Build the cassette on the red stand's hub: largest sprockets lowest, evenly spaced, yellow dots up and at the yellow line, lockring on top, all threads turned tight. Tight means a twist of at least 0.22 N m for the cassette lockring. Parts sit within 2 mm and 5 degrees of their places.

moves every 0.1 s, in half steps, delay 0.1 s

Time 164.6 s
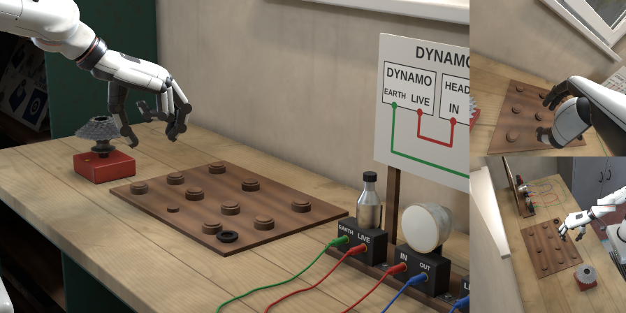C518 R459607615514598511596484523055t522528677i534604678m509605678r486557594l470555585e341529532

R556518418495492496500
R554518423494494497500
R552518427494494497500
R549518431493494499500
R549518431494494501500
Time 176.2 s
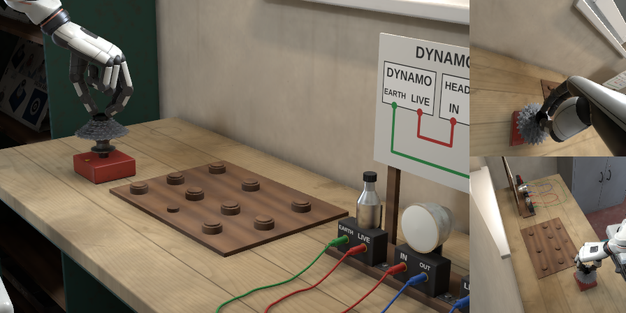C518 R426604661500600500600500502014t520550675i533585677m508586676r486561580l469559573e366523557

R501502502499534498500
R501500502497536499500
R501500502498536501500m500495498
R503500501498536501500
R504500503500536500500
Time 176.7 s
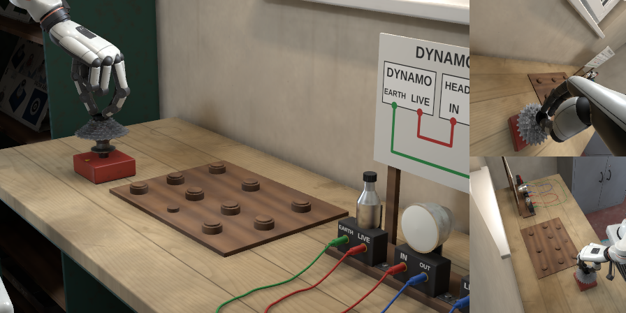C518 R425604662500600500595500469014t519550675i533584677m508586676r486561580l469559573e368525568

R504500503500536500500
R504500503500536500500
R504500503498536501500
R504500503498536501500
R505500502500534500500
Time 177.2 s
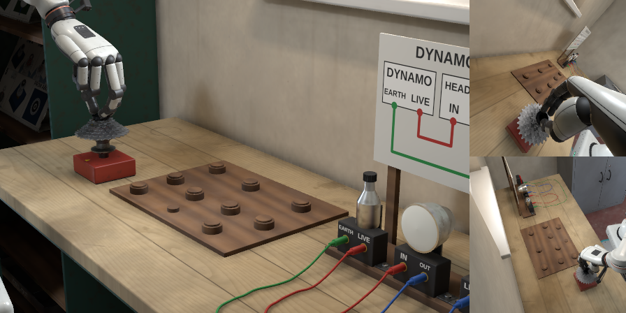C518 R425604662500600500579500439014t519550674i533584677m508587677r486561580l469559573e371528579

R505500502500520500500
hold
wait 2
R504500500502500499500
R504498500
R504496500
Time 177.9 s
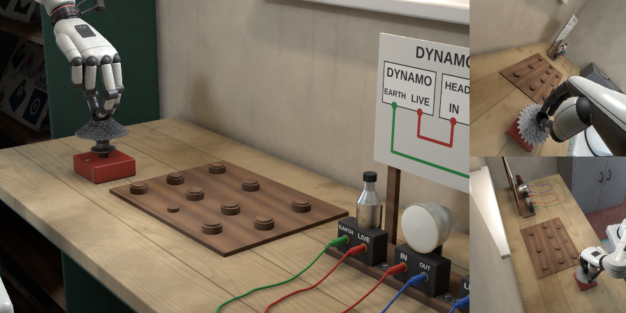C518 R425604662500600499568500427014t519550674i533584677m508587677r486561580l469559573e373530584

R504494500500498500500
R504490498502486499500
R504488495502470499500
R506490494503444501500
R503496496503422501500t501505499i500497499m500497499
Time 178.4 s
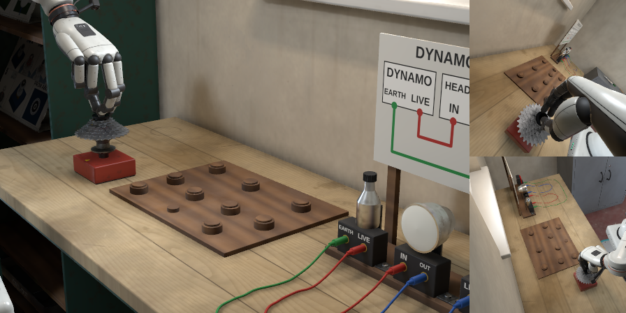C518 R425603662500600500573500432009t521554673i532583676m508584676r486561580l469559573e372529581

R501496497503412501500m500498500
R502496499503412501500t499486505i501506502m501505503r500496514l501496512
R502498499504412500500t498484506i501506503m501507504r500496513l501496511
R502496499504412500500
R502494499506428499500m500502501r500500503l501500503
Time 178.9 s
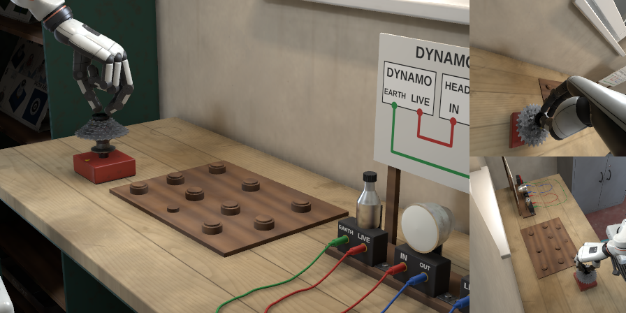C518 R427603662499600498600501508013t522551675i533586677m509585677r486557590l469556582e366523557

R501496497506464499500r500500502
hold
R499498498502500499500
hold
hold
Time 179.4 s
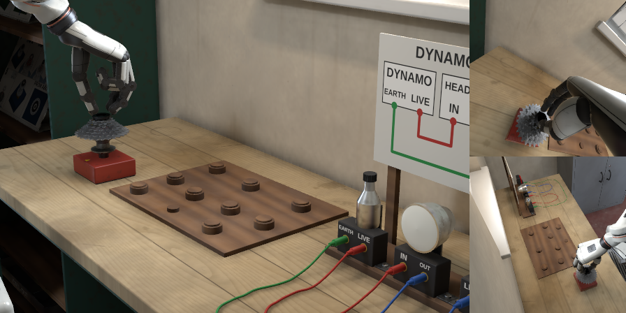C518 R427603662500600500592500540019t521546677i533586678m509587678r486557594l470555585e363523549

R501498497500486500500t500503499i500499499m500499499
R502498499502474499500t501509498i500496499m500496499r500500498l500500499
R502498499503470501500t500503500i500497500m500498500r499500500l500500499
R501500497503472501500t501505498i500498499m500498499r500500499
R501510497502478499500t501514496i499493498m499494498r500501497l500501497
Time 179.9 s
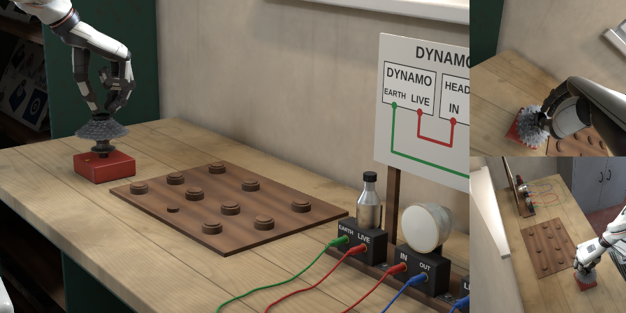C518 R427603663500600500584500554010t522552676i533583678m509584677r486557593l470555584e362523546

R499522498t500498501i500500501m500499501r500500501l500500501
R499518498501520502500t499494502
R496514493499550503500i501504502m501505503
R496516493496572502500t499493501i501505501m501505503
R496516493496586502500t498492502m501506503
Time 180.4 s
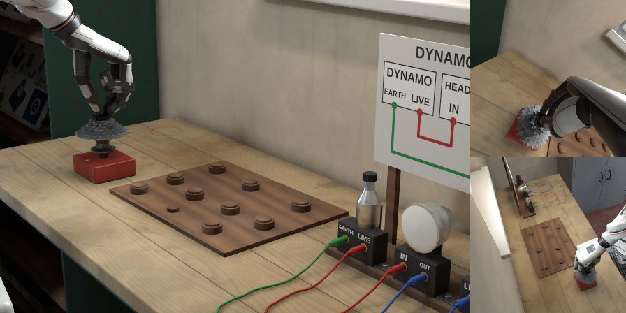C518 R427604663500600501588499548004t523556675i533582678m509580676r486557594l469555585e363523547

R495516496496592502500t498490502m500506504
R495516496496592502500t498489503i500499500m500507505
R494516497495590503500t498488503m500507505
R492516498495592503500t498488503m500509505
R492516498496592502500t498487503
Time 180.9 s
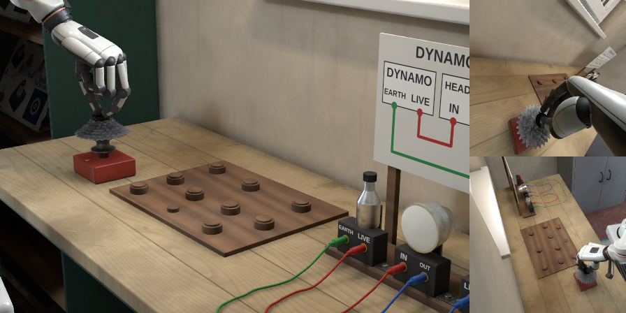C518 R427604662501600502594499466006t522555675i534584678m509580676r486557594l469555585e369525568

R493516499497590504500t499486503m501510505
R493516499497590504500t499485504
R492514502497590504500t499484504m501511506
R493504504497568504500t500483504
R496492505497540504500t501482504m500510505
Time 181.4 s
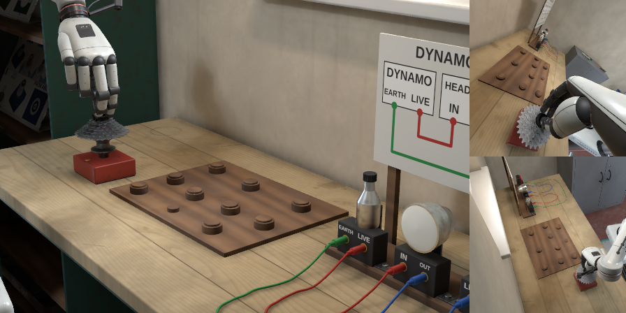C518 R426604661502600501536500407007t520554675i534583678m509582677r486557594l469555585e377534592

R496492502499520503500
Rt501506499m500496498
Rt501511498m500493496
Rt501511498m500493497
Rt500506498m500496498
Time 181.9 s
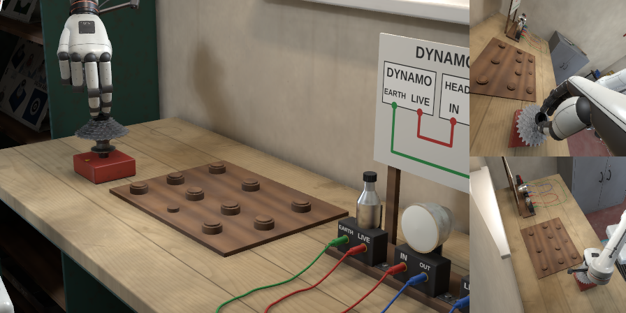C518 R425603662500600500517500401020t521544678i534583678m509587680r486557594l469555585e380538597

hold
hold
R500498496502490499500
R500498496502474499500
R500498496502450499500
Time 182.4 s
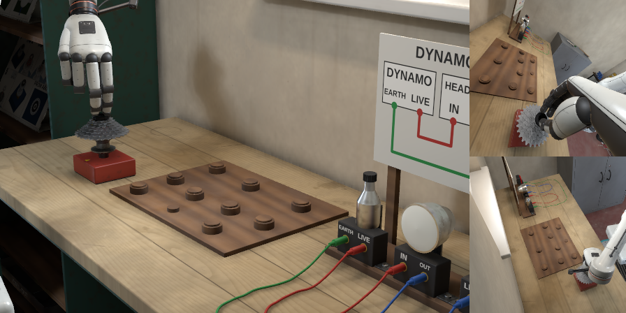C518 R425603662500600500523500403012t521550676i534583678m509583678r486557594l469555585e380537596

R501498497502428499500
R501496497502418499500
R501496497502416499500
R501496497502414499500
R501496497502412499500
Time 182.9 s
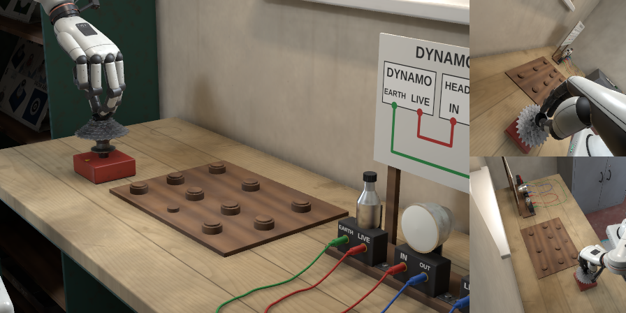C518 R426603662499600499580500440012t521550676i534583678m509583678r486557594l469555585e372529581

R502496499504414500500
R502496499504414500500
R502496499504414500500
R500496500504416500500
R502496499506420499500
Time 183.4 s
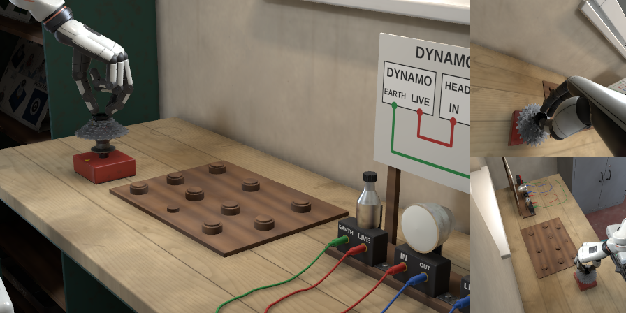C518 R426603662499600498598501519012t521550676i534583678m509583678r486557594l469555585e366523557

R502496499506426499500
R502504499506448499500
R503516496504474500500
R500520496502508499500
R501520493500542500500
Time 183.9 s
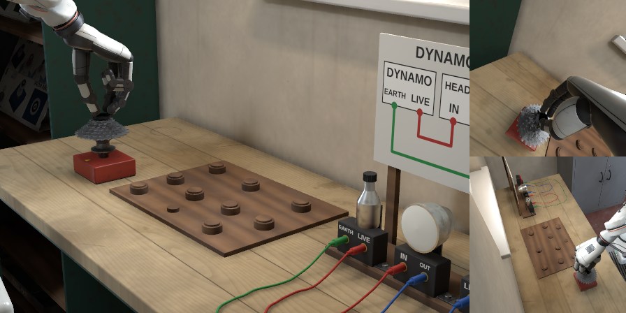C518 R426604663500600500578500563012t522550676i534583678m509583678r486557594l469555585e362523546

R501520493500566500500t500500501
R500520496497584499500m499501501
R500520496495592498500t500499501
R500520496495592498500
R500520496495590498500t500498501
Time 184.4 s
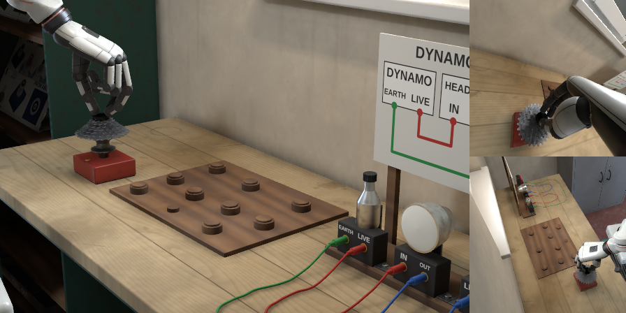C518 R426604662499600502600501496011t521551676i534583678m508583678r486557594l469555585e366523556

R498520496493590499500
R498520496494592501500
R498520496494590501500t501498501m501502501
R497520499494590501500
R497520499494592501500m501501500
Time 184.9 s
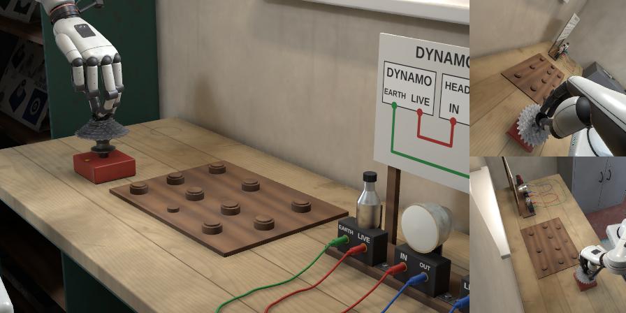C518 R426604662501600503562502422011t520551677i534583678m509583678r486557594l469555585e373529581

R499512498494576501500t502497500m500501500
R500498500495550503500
R502492499496518502500m499500500
R501494497498488501500m500499500
R500496496498460501500t500501500
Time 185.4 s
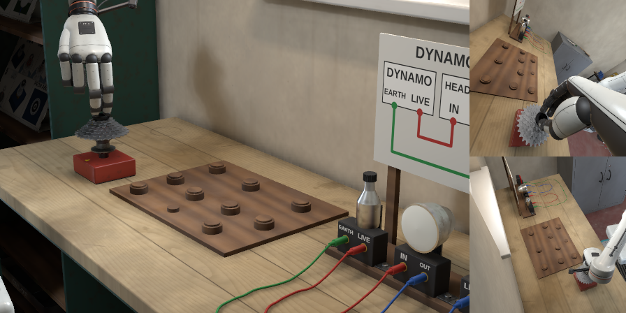C518 R425603662500600501520501402014t522548677i534583678m509584678r486557594l469555585e380537595

R500498496500436500500t499501500
R501498497502420499500
R501496497502414499500t499501500
R501496497502416499500
R501496497504416498500
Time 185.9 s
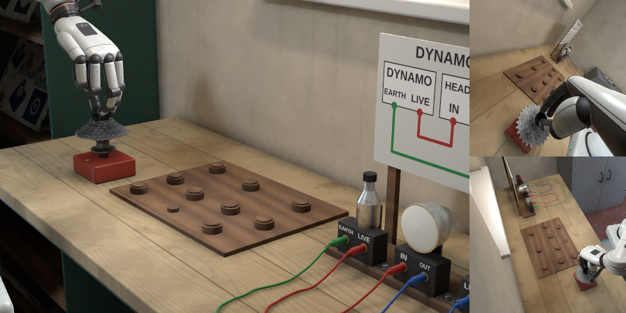C518 R426603662499600499578500438013t521549677i534583678m509583678r486557594l469555585e373529582

R502496499504414500500
R502496499504416500500
R502496499504416500500
R500496500504414500500
R502496499506420499500
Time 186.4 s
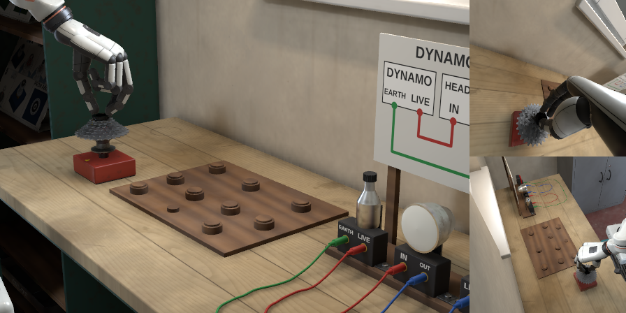C518 R426603662499600499600501506012t521550677i534583678m509583678r486557594l469555585e366524558

R502496499506426499500
R502494499505444497500
R504494498505472497500
hold
R501498497503500501500
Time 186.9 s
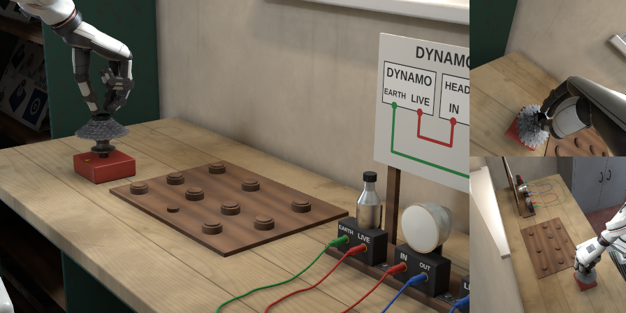C518 R427603663501600499580500560012t521550677i534583678m509583678r486557594l469555585e362523546

hold
hold
R501512497500496500500
R501524497500494500500
R500520496498520501500
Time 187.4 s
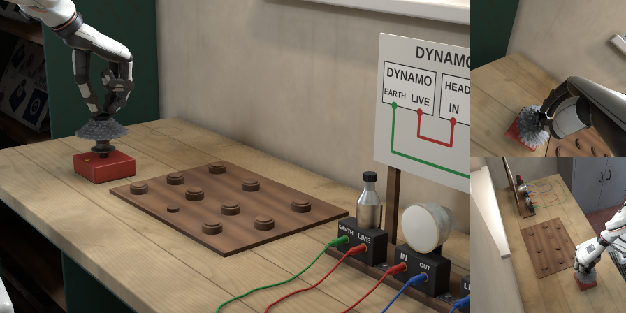C518 R427604663500600500579499562012t521550677i534583678m509583678r486557594l469555585e362524545

R499522494498550501500
R500522496497572499500t501499500
R500520496497584499500
R498520496496590497500t502498501
R498520496495592498500t502498501
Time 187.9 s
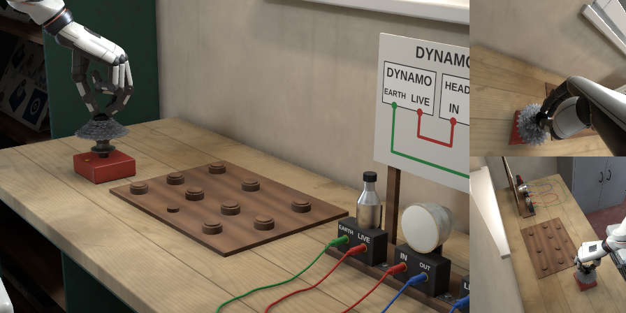C518 R426604662499600502598501517011t520551676i534583678m509583677r486557594l469555585e365523553

R499520498495592498500
R499520498494590501500
R497520499494590501500t502497501
R498518501494590501500
R498518501494590501500t503497501
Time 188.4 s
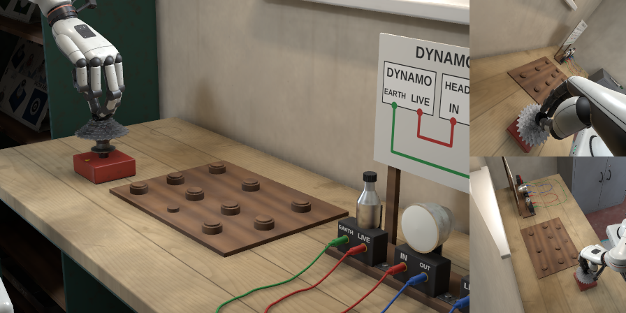C518 R426604661500600503577502436011t520551676i534583678m509582678r486557594l469555585e371528578

R500516500494590501500m499502501
R500506500494568501500
R502494499495538503500t503496502
R501492497496508502500
R501494497500482500500t499500500m501499500
